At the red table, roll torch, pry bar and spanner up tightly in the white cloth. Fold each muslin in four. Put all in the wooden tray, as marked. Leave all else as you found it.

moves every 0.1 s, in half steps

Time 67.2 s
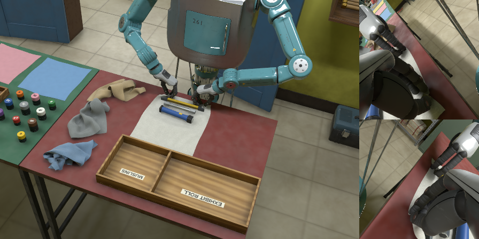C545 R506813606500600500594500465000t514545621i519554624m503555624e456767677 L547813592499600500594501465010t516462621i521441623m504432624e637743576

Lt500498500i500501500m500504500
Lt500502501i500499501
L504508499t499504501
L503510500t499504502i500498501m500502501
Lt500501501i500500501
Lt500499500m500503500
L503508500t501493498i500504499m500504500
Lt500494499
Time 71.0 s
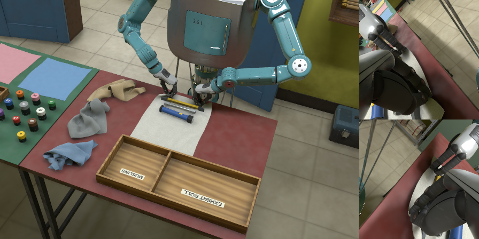C545 R506810604500600500594500465000t514545621i519554624m503555624e455767675 L545811591500600500594500465000t514454621i521448624m504446623e635743575

R497488490503500497500 L494486487502500499500t503490496i499509496
R496488488504500499500 L494486487505500496500
R494488487504500499500t504520491i500484493m501492497 L494488487506500498500
R496488488506500498500t504519491 L494488487504500499500t502507503i499498501m500498502
R498492491 Lt502504503i499501501m500501502
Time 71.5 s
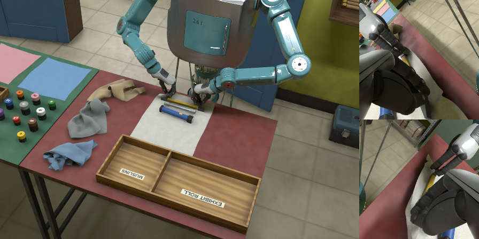C545 R505807601501600504594500465000t513545621i517555624m503555625e455767671 L544807587501600504594500465000t514456622i521447625m504445624e634741573

Rt505521490i503483492 L499498496
Rm501491496 L500500500i500503500m500504500
R500500500t505522489i500482492m501491495 Lt501497499i500503499m500501499
Rt503522489m501490495 Li500503499m500501500
Ri493487494
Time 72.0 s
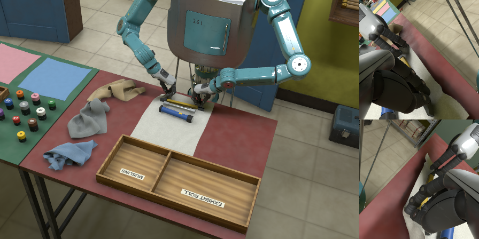C545 R505807601501600505594500465000t516549621i527549623m504555625e455767670 L544807587502600504594500465000t514457624i521448625m504447625e633741573

hold
Rt503520489i492487494m501489495
hold
L501500502500496503500t501498500
Rt503521488m501489494 L503496503500488503500t501500500i500500499m500499500
Ri492486493 L505494506499480506500t501506501i500495500m500495500
L506492508498472510500t501502500i500498500m500499500
